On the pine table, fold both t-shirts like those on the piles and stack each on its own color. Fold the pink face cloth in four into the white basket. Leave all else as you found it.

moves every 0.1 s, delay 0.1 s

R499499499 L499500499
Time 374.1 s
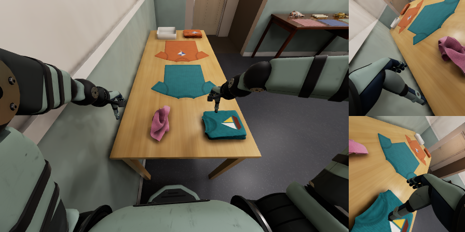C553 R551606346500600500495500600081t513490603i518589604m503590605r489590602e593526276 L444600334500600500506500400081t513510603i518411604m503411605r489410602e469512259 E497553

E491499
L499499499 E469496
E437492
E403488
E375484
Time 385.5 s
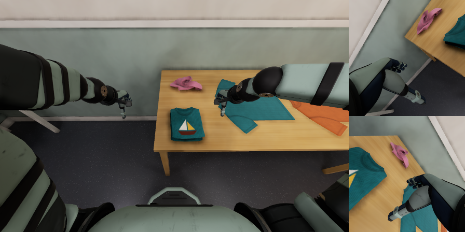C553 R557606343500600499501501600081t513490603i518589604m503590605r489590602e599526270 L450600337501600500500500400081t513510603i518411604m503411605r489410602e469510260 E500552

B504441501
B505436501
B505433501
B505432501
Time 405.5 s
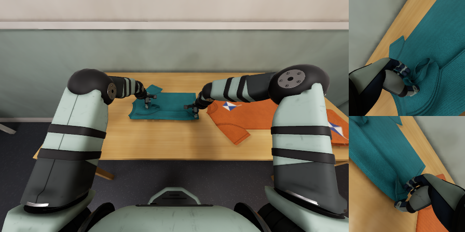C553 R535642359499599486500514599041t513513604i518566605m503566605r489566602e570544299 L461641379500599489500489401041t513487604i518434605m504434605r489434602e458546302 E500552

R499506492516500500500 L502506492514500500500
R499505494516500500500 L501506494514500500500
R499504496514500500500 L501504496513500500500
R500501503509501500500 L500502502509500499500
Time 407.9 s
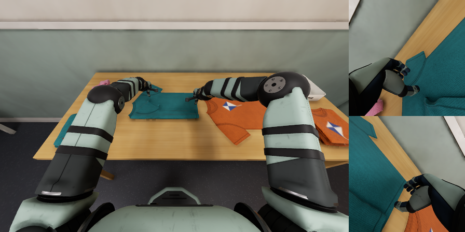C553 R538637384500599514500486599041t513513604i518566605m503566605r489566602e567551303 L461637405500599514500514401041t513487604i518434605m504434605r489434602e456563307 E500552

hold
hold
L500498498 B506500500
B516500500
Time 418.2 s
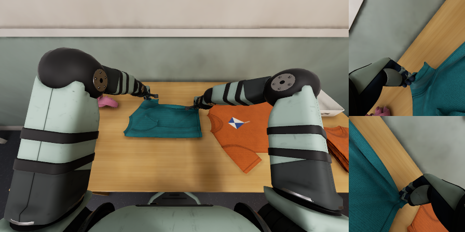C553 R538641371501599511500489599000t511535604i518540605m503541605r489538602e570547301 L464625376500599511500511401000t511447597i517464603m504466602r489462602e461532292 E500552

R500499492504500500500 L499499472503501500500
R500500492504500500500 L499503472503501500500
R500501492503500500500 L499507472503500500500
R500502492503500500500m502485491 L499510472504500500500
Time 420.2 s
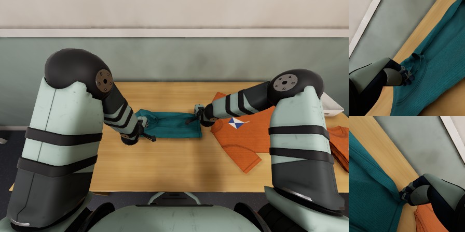C553 R538645362501596527501473596000t511535603i518538604m503541606r489538602e571548301 L463643340500596527499527404000t513447597i517464603m504467600r489458602e463535294 E500552

L500500500t500504504i501502497m498494503
Lt500512506i503497499m498491504
L500500500t501514506i504495500m497491504
hold
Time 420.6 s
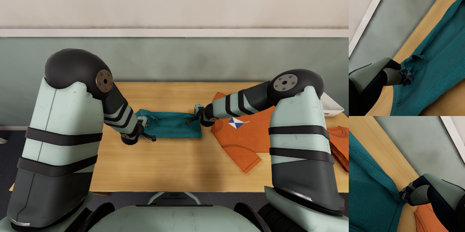C553 R538645362501596527501473596000t511535603i518538604m503541606r489538602e571548301 L463643340500596527499527404000t511448599i519463601m503463601r489458602e463535294 E500552

Lt499512505
Lm499496502
L500498499t498512504i501500500m499495502r500499500
L500496498499500500500t498520505i502490502m499489502r500495500
L499492498497500500500t498527506i503480503m499479502r499486501
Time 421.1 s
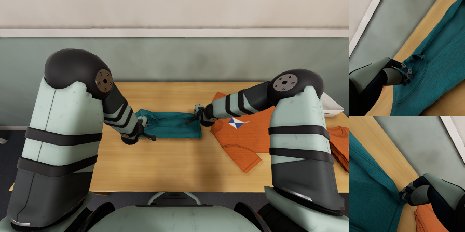C553 R538645362501596527501473596000t511535603i518538604m503541606r489538602e571548301 L463643340500597525499525403000t512456602i520458601m502456602r489455602e463534294 E500552

L499487499494500499500t498529506i501476502m499477501r499482501
L498485500493500500500t499524503i500481501m500483501r501488500
L497485501492500500500t500512500i498491500m501492500r501491499
L497487504492500500500t501506499i498497501m501497501r501495499
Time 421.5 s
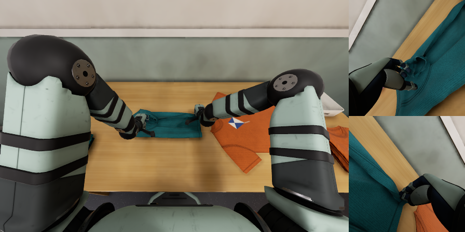C553 R538645362501596527501473596000t511535603i518538604m503541606r489538602e571548301 L463637340500599515499515401036t510484607i521436603m502436604r490439602e459528289 E500552

L496487509492500500500m501499501
L494489513492500500500t501501499i499500501m501500501
L493491515492500500500t501500499i499500501
L494494515493500500500t501500499
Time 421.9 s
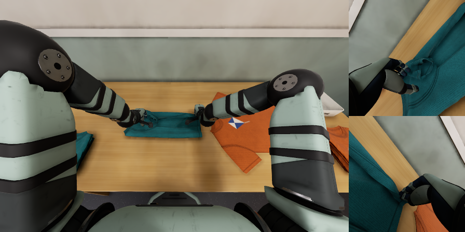C553 R538645362501596527501473596000t511535603i518538604m503541606r489538602e571548301 L461633345500600505499505400037t511485606i519436604m503435605r490436602e454524286 E500552

L495496512495499500500t501500499
L497498507t501500499i499501501m500501500
Lt501500499
hold
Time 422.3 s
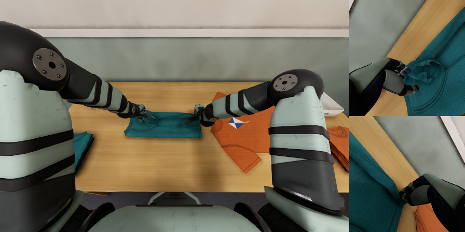C553 R538645362501596527501473596000t511535603i518538604m503541606r489538602e571548301 L459632348500600500500500400036t512485604i518437605m503436605r490436602e453525286 E500552

L500499499
hold
L501500499
L503502497
L505506496500501500500
L507510495
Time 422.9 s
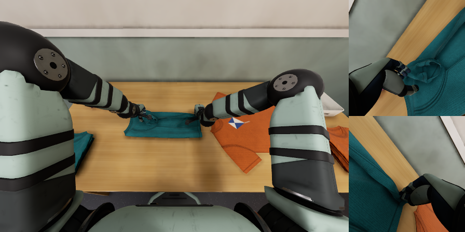C553 R538645362501596527501473596000t511535603i518538604m503541606r489538602e571548301 L460633348500600500500500400036t512485604i518437605m503436605r490436602e454525287 E500552

L508513495
L507515495499500500500
L505516497
L503517498
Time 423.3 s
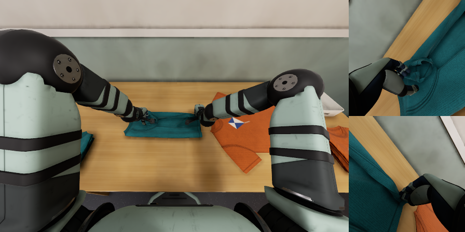C553 R538645362501596527501473596000t511535603i518538604m503541606r489538602e571548301 L463639346500600500499500400036t512485604i518437605m503436605r490436602e456529290 E500552

L502515499
L501511499
L500506499
hold
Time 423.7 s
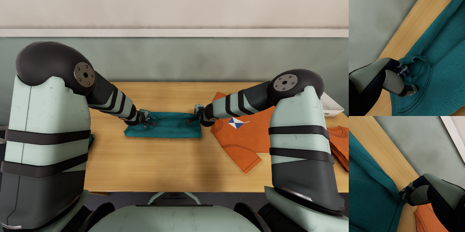C553 R538645362501596527501473596000t511535603i518538604m503541606r489538602e571548301 L464645346500600499499499400036t512485604i518437605m503436605r490436602e457533293 E500552

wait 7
Lt500499500i500501500m500501500r500502500
Lt500495500i500505500m500504500r500505500
Lr500505500
Li500505500m500504500r500505500
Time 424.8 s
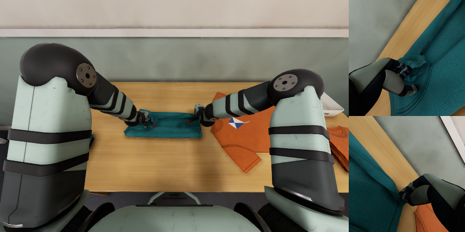C553 R538645362501596527501473596000t511535603i518538604m503541606r489538602e571548301 L463645346500600500499500400031t512483604i518439605m503439605r490439602e457533294 E500552

Lt500496500i500505500m500504500r500505500
Lt500496500i500505500m500504500r500505500
Lt500496500i500505500m500504500r500505500
Lt500496500i500505500m500504500r500505500
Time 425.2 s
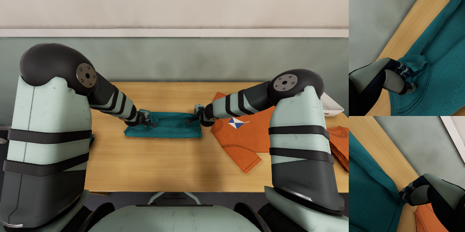C553 R538645362501596527501473596000t511535603i518538604m503541606r489538602e571548301 L463645346500600500499500400020t512478604i518446605m503444605r490446602e457533294 E500552

Lt500496500i500505500m500504500r500505500
Lt500496500i500505500m500504500r500505500
Lt500496500i500505500m500504500r500505500
Lt500496500i500506500m500504500r500505500
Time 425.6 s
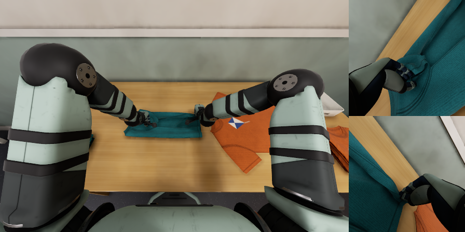C553 R538645362501596527501473596000t511535603i518538604m503541606r489538602e571548301 L463645346500600500499500400012t513474604i518451606m503448605r490451602e457533294 E500552

Lt500495500i500506500m500505500r500506500
Lt500495500i500506499m500505500r500506500
Lt500495500i500507498m500505500r500506500
Lt500495500m500505500r500505499
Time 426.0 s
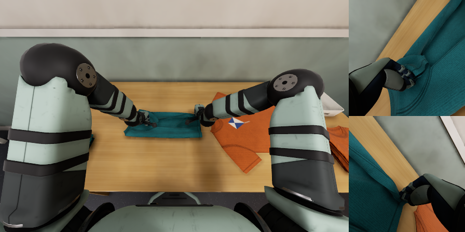C553 R538645362501596527501473596000t511535603i518538604m503541606r489538602e571548301 L463645346500600499499499400001t512469605i518457605m503454605r490458603e457533294 E500552

Lt500494500m500505500
Lt500492499m500505500
Lt501495499m500506500r500501500
Lt501489497i499504499m501503498
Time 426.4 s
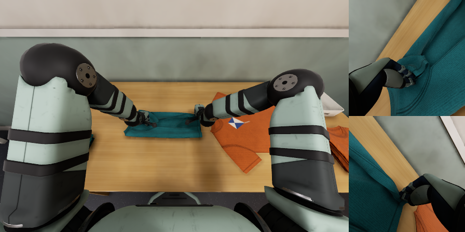C553 R538645362501596527501473596000t511535603i518538604m503541606r489538602e571548301 L463645346500600499499499400000t512469606i519458605m503457606r490461602e457533294 E500552

Lt502482494i498508497m501505497
Lt503476491i498511496m501506496
hold
Lt503477491
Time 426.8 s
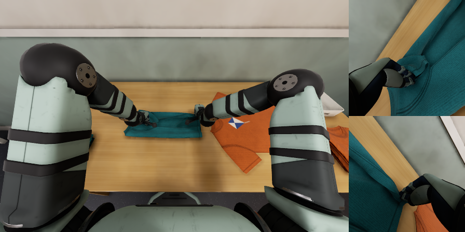C553 R538645362501596527501473596000t511535603i518538604m503541606r489538602e571548301 L463645346500600499499499400000t511467606i519460605m503457606r489462602e457533294 E500552

Lm501508496
Li497509496
hold
hold
hold
